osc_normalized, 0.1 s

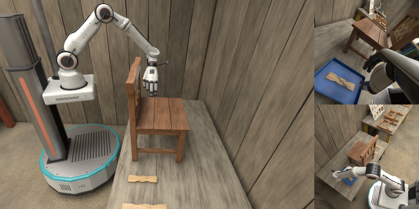R 603 -78 196, 0 0 -100, -35 -94 0, 45, tips 21 34 177, 34 99 178, 9 100 178, -14 57 94, -30 55 85. Base. Camera 283 -1116 780, 27 80 -53, 95 -30 4

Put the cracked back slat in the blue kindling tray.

done
